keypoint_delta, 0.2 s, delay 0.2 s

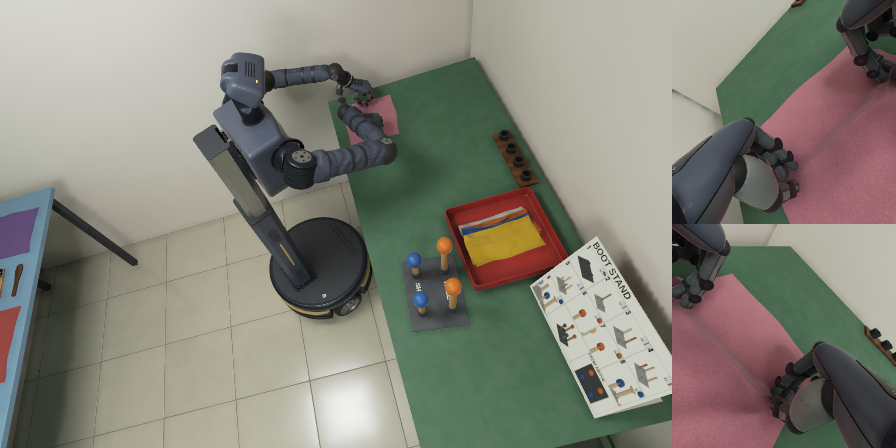R -140 1475 1351, 1 100 1, 93 -1 38, 0, tips 16 33 123, 23 47 124, 6 47 123, -10 40 63, -21 39 57. L -173 1474 1528, 1 100 0, -100 1 3, 6, tips 15 -27 124, 24 -49 125, 6 -46 125, -10 -40 66, -22 -39 59. Base. Camera 1489, -18 84 51, 98 21 0

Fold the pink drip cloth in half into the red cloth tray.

R500500500501501500501501500t501512496i498494498m500494498r500500495l501501497 L499502500505501500495501500t502481496i498506498m499508496r500500497l501500497 B500500500
